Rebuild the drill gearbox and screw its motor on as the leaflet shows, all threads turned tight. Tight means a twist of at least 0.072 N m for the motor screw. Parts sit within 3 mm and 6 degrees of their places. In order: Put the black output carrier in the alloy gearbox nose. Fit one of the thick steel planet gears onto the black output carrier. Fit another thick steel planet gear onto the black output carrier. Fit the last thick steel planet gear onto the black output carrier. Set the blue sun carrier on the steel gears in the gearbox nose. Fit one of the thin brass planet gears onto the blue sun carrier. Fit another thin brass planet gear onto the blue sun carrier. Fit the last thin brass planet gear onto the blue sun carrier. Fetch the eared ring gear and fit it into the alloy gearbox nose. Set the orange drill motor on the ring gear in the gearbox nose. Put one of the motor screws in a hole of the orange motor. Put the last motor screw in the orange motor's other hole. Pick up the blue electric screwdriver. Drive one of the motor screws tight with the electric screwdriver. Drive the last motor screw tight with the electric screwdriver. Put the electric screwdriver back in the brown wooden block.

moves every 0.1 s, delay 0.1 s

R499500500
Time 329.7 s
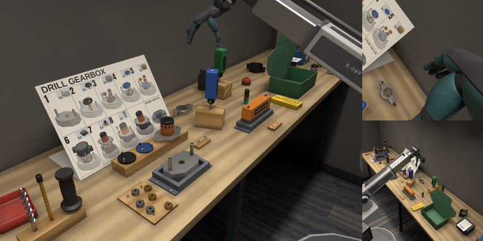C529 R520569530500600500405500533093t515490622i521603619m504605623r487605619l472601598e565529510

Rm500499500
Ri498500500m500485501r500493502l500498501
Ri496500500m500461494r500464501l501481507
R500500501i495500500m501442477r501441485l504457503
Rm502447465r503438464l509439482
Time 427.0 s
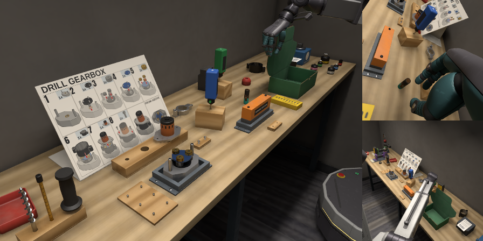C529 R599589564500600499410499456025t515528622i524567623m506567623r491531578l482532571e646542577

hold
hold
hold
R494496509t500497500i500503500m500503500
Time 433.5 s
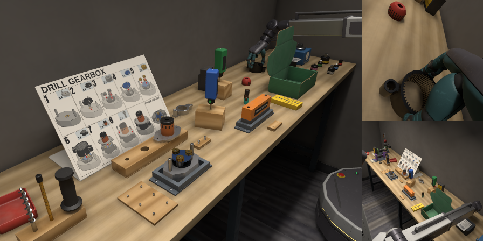C529 R610636667500600500410500456069t515504622i524589623m506588623r492530573l484530564e651582666

Rr500499496
R499499500
R500490500t504536493r500499496l500500498
R500479500
R500465500r500499496
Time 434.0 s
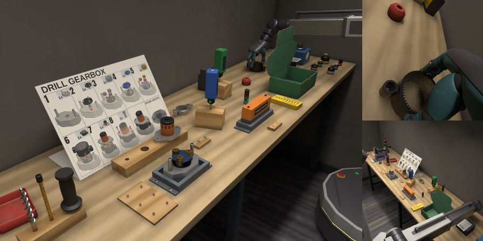C529 R610632667501600499410500456069t515504623i525588623m506588623r492528569l483530559e651579666

R499454499r500500496l500501499
R497448495
R494447490
R488451483r500500497l501501499
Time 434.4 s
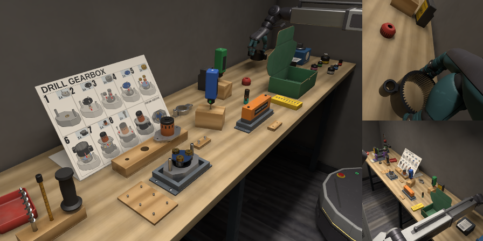C529 R609614665500600500410500456069t515504623i525588623m506588623r492528566l483530558e651565665

R484456476
R479463468
R475470462
R473476459
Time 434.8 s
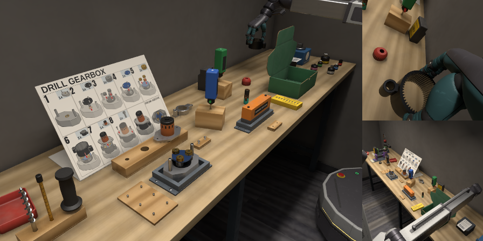C529 R600595652501600500410501456069t515504623i525588623m506588623r492528564l483531556e643547652

R473480458
R474481456
R477481455
R483481453
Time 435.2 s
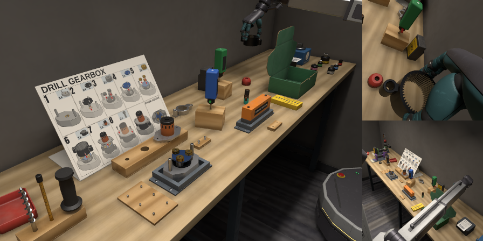C529 R590588635501600500410501456069t515504623i525588623m506588623r492528564l483531556e636541640

R488481451
R494481450
R499481450
R505480450
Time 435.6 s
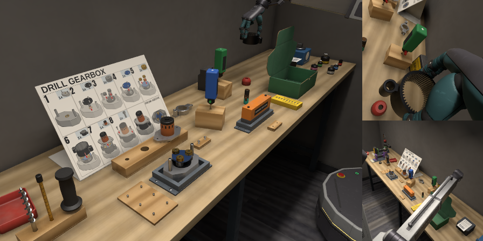C529 R586581614501600500410501457069t516504623i525588623m506588623r492528564l483531556e631535622

R509482451
R511482452
R511483453
R510485457
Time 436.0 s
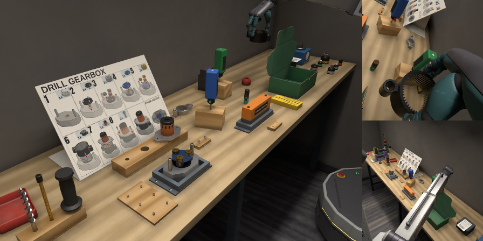C529 R590573592500600500410501457069t516504623i525588623m506588623r492528564l483531556e635529603

R509489462
R507494470
R505498477
R503500489
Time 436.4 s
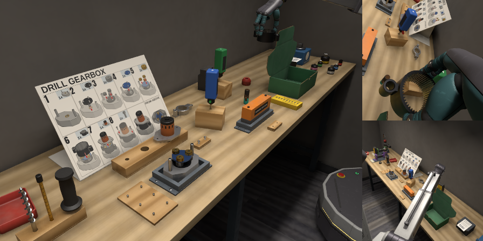C529 R593570576500600500410500457069t516504623i525588623m506588623r492528564l483531556e640526588

R501500497
hold
hold
hold
hold
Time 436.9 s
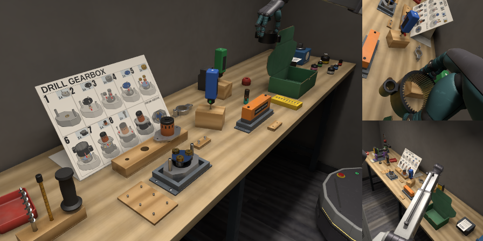C529 R594570574501600500410500456069t516504623i525588623m506588623r492528564l483531556e640526585

R500498502
R501498503
hold
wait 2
B501502500
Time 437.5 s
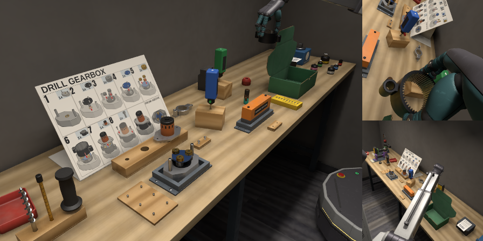C529 R594570575501600500410500456069t516504623i525588623m506588623r492528564l483531556e641526586

B502506500
R499499500 B504513500
B507521500
B510528500
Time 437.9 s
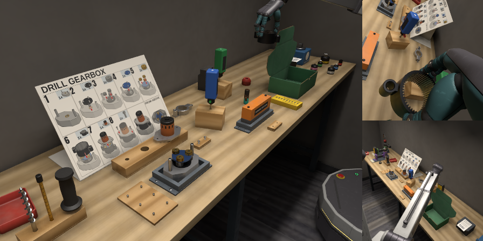C529 R592570572500600500410500456069t516504623i525588623m506588623r492528564l483531556e639526583

B512535500
B514541499
B516546499
Rt501536493i498485501r500501498 B518551500
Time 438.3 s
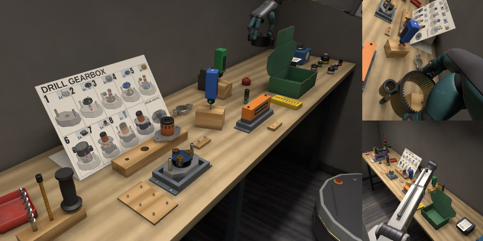C529 R581570559500600500410500457069t516504623i525588623m506588623r492528564l483531556e629526571

B520556500
B521560499
B522563499
B523565500
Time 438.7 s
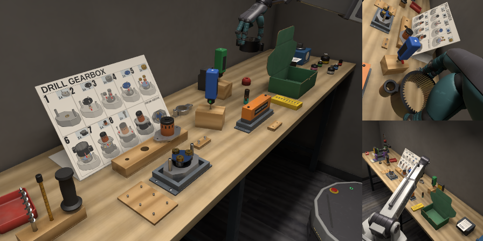C529 R565570538501600500410500457069t515504623i524588623m506588623r492529564l483531556e614526552

B523567500
B524568499
B524569499
B524568500
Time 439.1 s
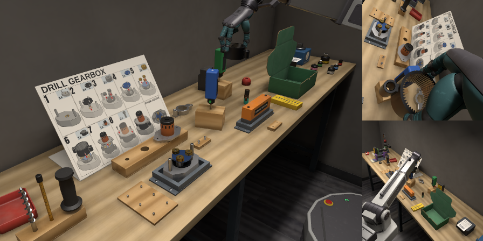C529 R543570511501600500410500457069t515504623i524588623m506588623r492529564l483531556e590526522

B523566500
B522563499
B521561499
B520557500
